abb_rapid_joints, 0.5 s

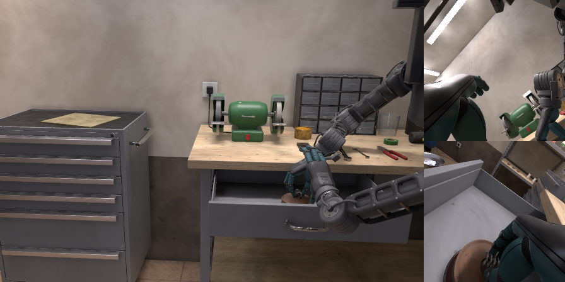R joints 42 19 -80 105 10 -80 72, 441 50 77, 1 1 -100, 98 18 1, 19, tips 15 31 124, 21 64 125, 4 65 125, -12 61 122. L joints 9 76 -48 99 18 65 39, 416 263 223, 35 -86 -37, -12 36 -93, 96, tips 15 29 113, 21 -123 113, 4 -123 114, -12 -124 110. Torso joints 376. Base. Camera 468 1322 600, 22 -94 -26, -97 -24 1
T_ROB_R: MoveAbsJ [42.3,19.4,-80.0,104.8,9.7,-80.2,72.0], vmax, fine, tool0;
T_ROB_R: g_MoveTo 18.6;
T_ROB_R: Set_thumb [15.2,31.1,123.7];
T_ROB_R: Set_index [20.6,64.3,125.0];
T_ROB_R: Set_middle [3.9,65.1,124.6];
T_ROB_R: Set_ring [-12.4,60.5,121.9];
T_ROB_L: MoveAbsJ [9.5,76.1,-48.3,98.8,17.7,65.5,38.8], vmax, fine, tool0;
T_ROB_L: g_MoveTo 96.0;
T_ROB_L: Set_thumb [15.2,29.2,112.8];
T_ROB_L: Set_index [21.0,-122.9,112.8];
T_ROB_L: Set_middle [4.0,-123.4,114.1];
T_ROB_L: Set_ring [-12.2,-124.0,110.5];
Set_torso [376.5];
Set_base [0.0,0.0,0.0];

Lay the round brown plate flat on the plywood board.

T_ROB_R: MoveAbsJ [50.4,19.4,-73.3,112.9,20.1,-90.7,67.6], vmax, fine, tool0;
T_ROB_R: g_MoveTo 3.8;
T_ROB_R: Set_thumb [17.0,44.8,119.5];
T_ROB_R: Set_index [20.5,53.3,122.0];
T_ROB_R: Set_middle [4.0,60.2,123.7];
T_ROB_R: Set_ring [-12.4,59.3,121.9];
T_ROB_L: MoveAbsJ [8.5,79.8,-48.2,110.4,21.6,45.6,37.0], vmax, fine, tool0;
T_ROB_L: Set_thumb [15.1,20.8,117.5];
T_ROB_L: Set_index [20.9,-117.7,115.5];
T_ROB_L: Set_middle [4.0,-119.7,115.3];
T_ROB_L: Set_ring [-12.2,-123.0,111.5];
